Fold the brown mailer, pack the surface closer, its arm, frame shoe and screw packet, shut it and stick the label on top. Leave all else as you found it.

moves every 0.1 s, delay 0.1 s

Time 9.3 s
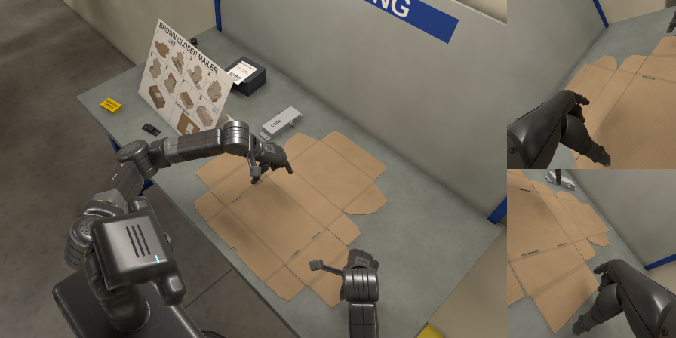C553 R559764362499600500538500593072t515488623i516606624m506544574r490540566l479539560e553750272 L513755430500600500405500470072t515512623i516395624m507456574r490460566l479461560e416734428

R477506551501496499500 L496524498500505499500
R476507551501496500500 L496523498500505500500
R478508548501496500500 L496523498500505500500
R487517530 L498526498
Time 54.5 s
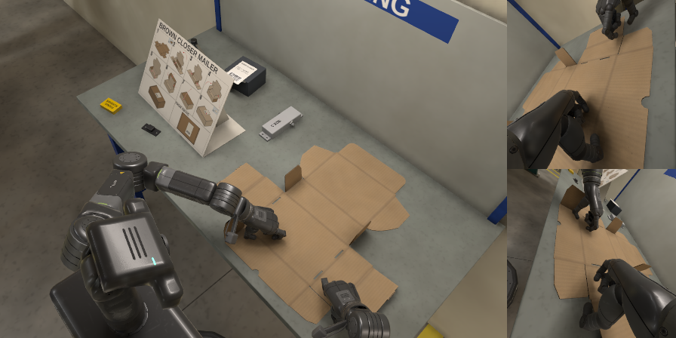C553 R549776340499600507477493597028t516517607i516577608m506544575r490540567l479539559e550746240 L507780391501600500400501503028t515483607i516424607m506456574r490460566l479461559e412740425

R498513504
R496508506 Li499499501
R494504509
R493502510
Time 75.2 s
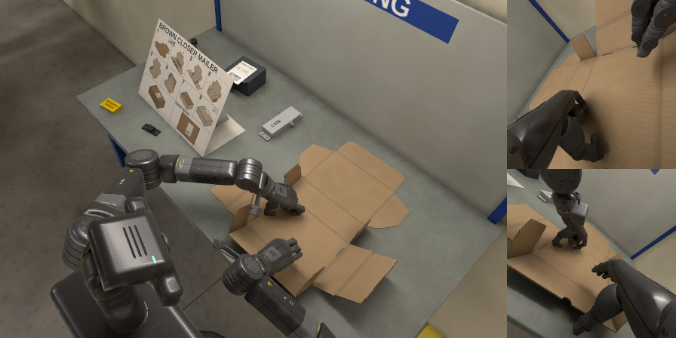C553 R514767368514598514570481569096t515488623i521606624m504607625r487607622l472601604e546752294 L522780412501600501400501501028t516483607i516423607m506456574r490460566l479461559e421738425

R519502517499500501500e504494500
R515487513498500503500t502503501
R513480513497500504500t503509503
R514482514497500504500t504511504
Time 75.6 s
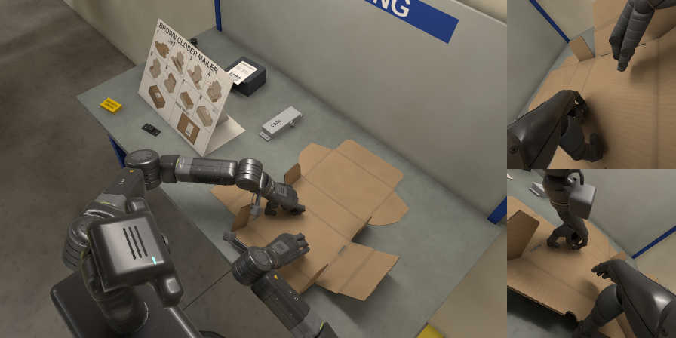C553 R521767374512599512570483569096t513480620i521606624m504607625r487607622l472601604e547748296 L522780412501600501400501501028t515482606i516423607m506456574r490460566l479461559e421738425

R516485515497500503500t504511504
R517489515497500503500t504509503
R517490516497500504500t504510504 Lt503502501
R513501512496500504500 Li500500502
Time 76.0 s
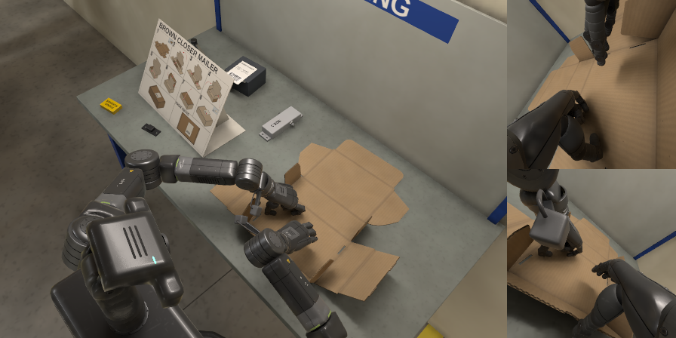C553 R526762380507600506571490570096t515485622i521606624m504607625r487607622l472601604e548745300 L522780412501600501400501501028t515482606i516423607m506456574r490460566l479461559e421738425

R504522504495500505500t503510503
R495537495495500505500e496514491 Lt503503501
R490537488497500504500 Lt503503500
R491526488498500502500t500504501
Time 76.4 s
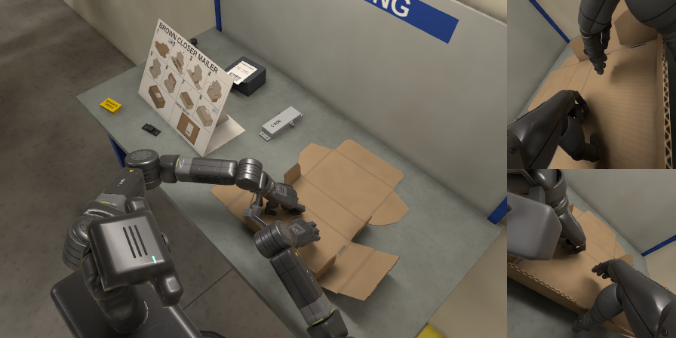C553 R526770380500600500571500570096t517492624i521606624m504607625r487607622l472601604e546748297 L522780412501600501400501501028t515483607i516423608m506456574r490460566l479461559e421738425

R494518493t499501500 Lt504503500
R499513497t499500500
R501512499t499499499
R502513499t499498499m500499501
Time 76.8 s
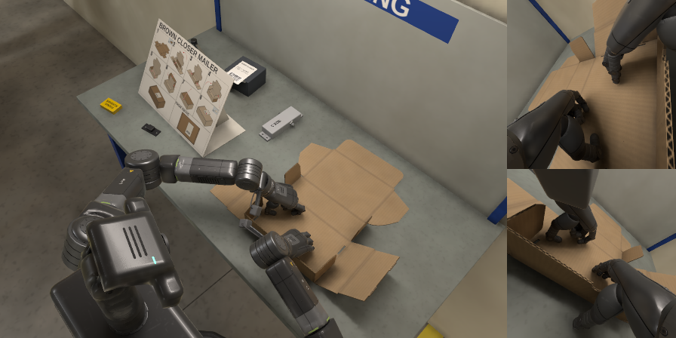C553 R524776378500600501571499570096t517493624i521606624m504607624r487607622l472601604e546751296 L522780412501600501400501501028t516483607i516423608m506456574r490460566l479461559e421738425

Rt499498499
Rt499498499
Rm501499502 Li500499501
Rt499502500m501499503
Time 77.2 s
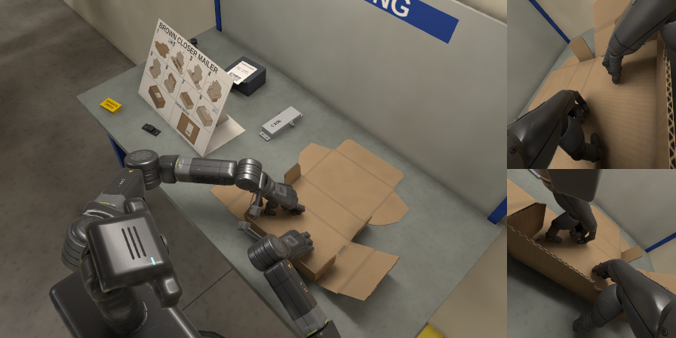C553 R524776378502600502571497570096t516491623i521606624m504607624r487607622l472602604e545751295 L522780412502600501400502501028t516483607i516423608m506456574r490460566l479461559e421738425

Rt499503501
R502511499t499502501
hold
Rt500501500
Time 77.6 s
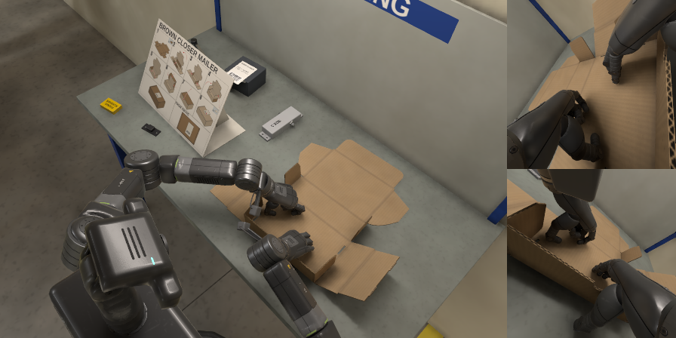C553 R524776378503600503572496570096t515493624i521606624m504606625r487607622l472602604e545751295 L522780412501600501400501501028t516483606i516423608m506456574r490460566l479461559e421738425

hold
Li500500501
Rt501501500
Rm501500502
Lt503504501
Rt501501501
hold
Rm501500502
L499510498
